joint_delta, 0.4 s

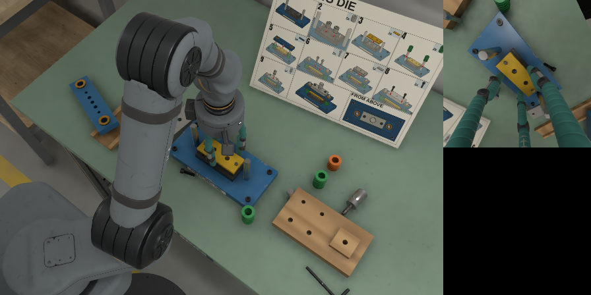R joints 39 -50 27 125 -8 32 -87, 480 -39 65, 0 0 -100, -100 0 0, 63. Torso joints 784. Camera 111 -365 970, 36 32 -88, 61 -79 -4

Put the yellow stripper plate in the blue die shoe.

R500500501500500500500511
